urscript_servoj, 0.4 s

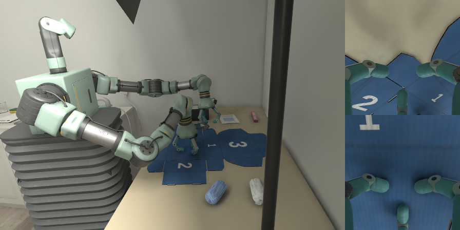R joints 55 2 -52 83 97 -136 -126, 523 31 783, 8 11 -99, -57 -81 -13, 44, tips 0 -31 132, 25 14 131, -26 16 131. L joints 71 28 -56 49 -141 109 -35, 652 262 817, 7 -25 -97, 96 -25 13, 46, tips 0 31 132, 26 -16 132, -26 -16 132. Torso joints 290. Base. Camera 477 -877 1273, -2 95 -32, 100 -1 -9
servoj([0.9592, 0.0354, -0.9015, 1.4468, 1.6900, -2.3793, -2.1939]) # right
rq_move(176) # right
set_thumb([0.000, -0.031, 0.132]) # right
set_index([0.025, 0.014, 0.131]) # right
set_middle([-0.026, 0.016, 0.131]) # right
servoj([1.2475, 0.4869, -0.9786, 0.8602, -2.4567, 1.9006, -0.6115]) # left
rq_move(173) # left
set_thumb([0.000, 0.031, 0.132]) # left
set_index([0.026, -0.016, 0.132]) # left
set_middle([-0.026, -0.016, 0.132]) # left
set_torso([0.290])
set_base([0.000, 0.000, 0.0000])

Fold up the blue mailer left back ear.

servoj([0.9022, 0.0301, -0.8789, 1.4312, 1.5905, -2.3244, -2.2698]) # right
rq_move(152) # right
set_index([0.036, 0.021, 0.141]) # right
set_middle([-0.031, 0.018, 0.141]) # right
servoj([1.2339, 0.4582, -0.9774, 0.7928, -2.4557, 1.8615, -0.6246]) # left
rq_move(172) # left
set_thumb([0.000, 0.032, 0.132]) # left
set_index([0.026, -0.015, 0.132]) # left
set_middle([-0.027, -0.015, 0.132]) # left
set_torso([0.289])
set_base([0.000, 0.000, 0.0003])
